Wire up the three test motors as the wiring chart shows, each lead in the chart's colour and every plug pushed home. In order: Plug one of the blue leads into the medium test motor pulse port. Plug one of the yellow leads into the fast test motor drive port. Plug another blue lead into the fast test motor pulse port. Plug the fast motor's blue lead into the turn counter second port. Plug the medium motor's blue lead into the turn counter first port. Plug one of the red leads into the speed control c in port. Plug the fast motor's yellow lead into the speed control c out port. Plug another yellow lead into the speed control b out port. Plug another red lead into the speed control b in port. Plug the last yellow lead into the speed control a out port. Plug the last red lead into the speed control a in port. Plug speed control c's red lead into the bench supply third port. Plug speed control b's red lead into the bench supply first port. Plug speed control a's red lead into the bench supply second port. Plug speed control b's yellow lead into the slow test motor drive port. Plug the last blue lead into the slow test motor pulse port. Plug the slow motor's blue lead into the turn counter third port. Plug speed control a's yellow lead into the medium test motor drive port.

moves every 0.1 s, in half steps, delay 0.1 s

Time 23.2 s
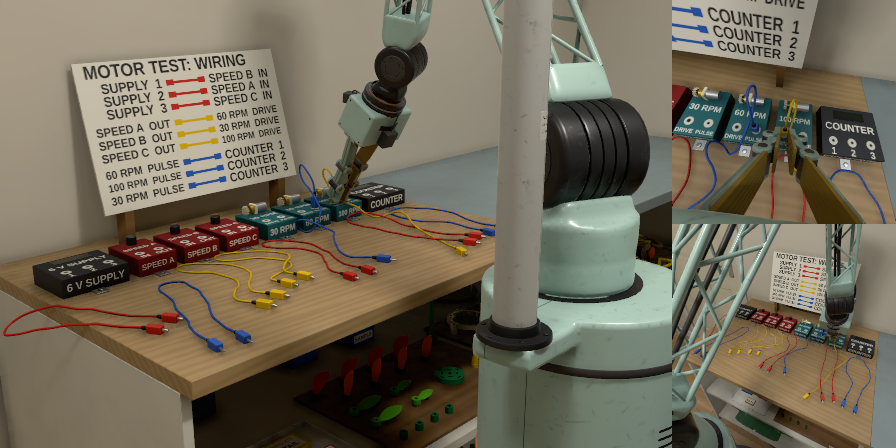C516 R500606688463584539572500570012e546425614

hold
R500500500500500500500
hold
hold
hold
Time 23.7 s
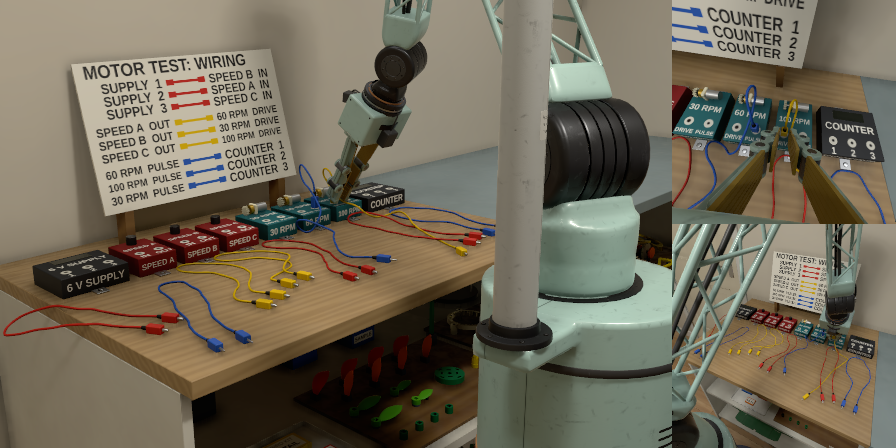C516 R500605689463585538572500570018e546425614

R505488495500500498512
R510472490501500494500
R520448482503500488500
R527434477504500480500
R536424475504500474500
R543428479503500468500
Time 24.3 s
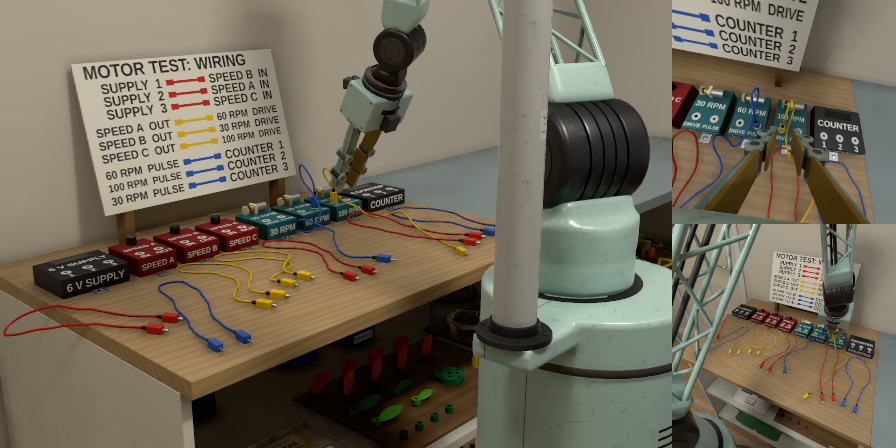C516 R504596685470586540571493570030e548417603

R552444485497502465500
R559466482491504463500
R563490481485506464500
R568506480481508463500
R568518478479508465500
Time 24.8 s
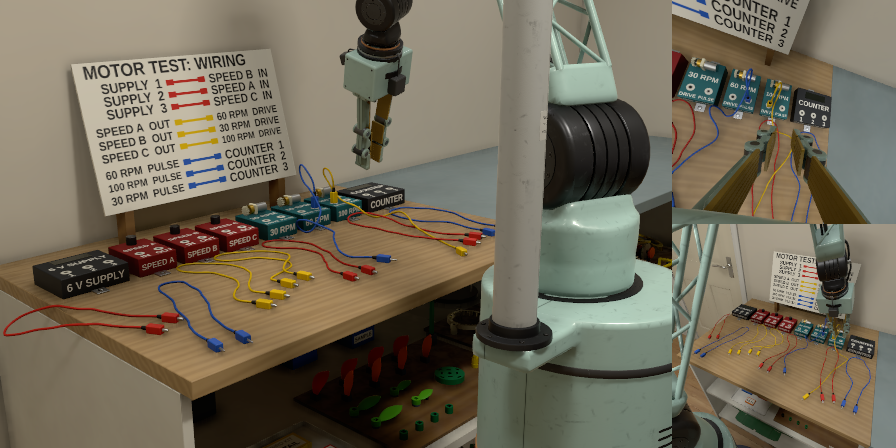C516 R518584680496593537567476570030e549409587

R568518480479508467500
R568516480476510468500
R566518479474510468500
R563522481472510469500
R561522480471510471500
